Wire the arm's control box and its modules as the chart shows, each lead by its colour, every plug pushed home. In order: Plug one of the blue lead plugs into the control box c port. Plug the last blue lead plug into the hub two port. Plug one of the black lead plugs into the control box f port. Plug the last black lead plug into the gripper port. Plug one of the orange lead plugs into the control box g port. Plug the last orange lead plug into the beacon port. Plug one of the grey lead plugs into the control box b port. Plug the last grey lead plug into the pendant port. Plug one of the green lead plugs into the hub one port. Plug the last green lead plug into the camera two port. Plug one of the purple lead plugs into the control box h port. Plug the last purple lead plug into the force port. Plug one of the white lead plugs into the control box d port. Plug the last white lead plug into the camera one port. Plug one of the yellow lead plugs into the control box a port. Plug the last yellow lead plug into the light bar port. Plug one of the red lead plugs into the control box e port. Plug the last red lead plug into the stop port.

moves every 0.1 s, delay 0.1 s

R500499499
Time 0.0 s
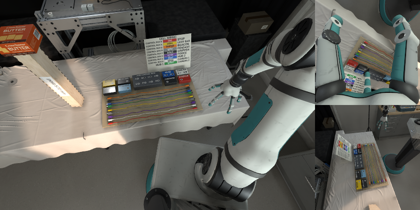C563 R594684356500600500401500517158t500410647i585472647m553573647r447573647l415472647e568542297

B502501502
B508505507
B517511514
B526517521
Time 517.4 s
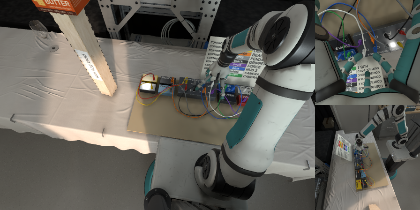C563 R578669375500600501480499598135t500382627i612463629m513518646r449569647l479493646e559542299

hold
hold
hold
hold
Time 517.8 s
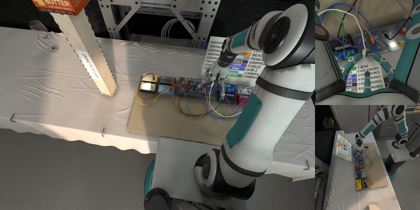C563 R578669375500600501480499598135t500382627i612463629m513518646r449569647l479493646e559542299

done
